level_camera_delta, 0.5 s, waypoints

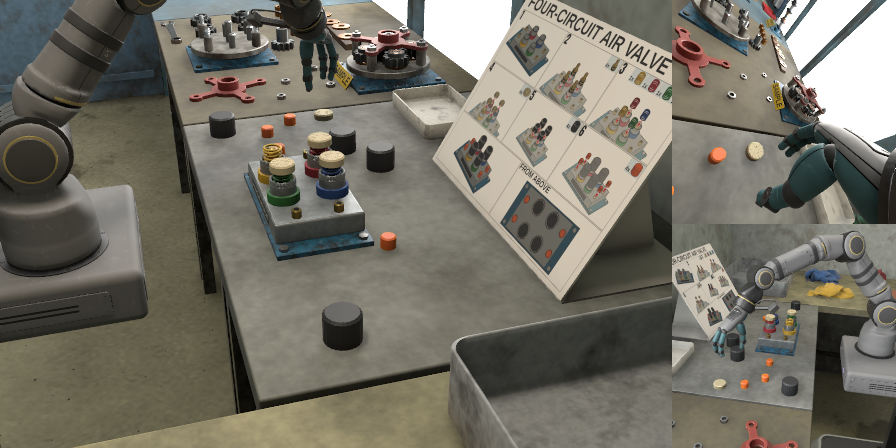R -42 466 1366, 0 100 -2, 45 1 89, 55, tips 13 6 105, 20 73 106, 5 74 105. Base. Camera 562, -1 49 87, 100 2 0

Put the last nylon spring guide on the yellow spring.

R508558554501437500501t500500500i500500500m500500500 B500500500
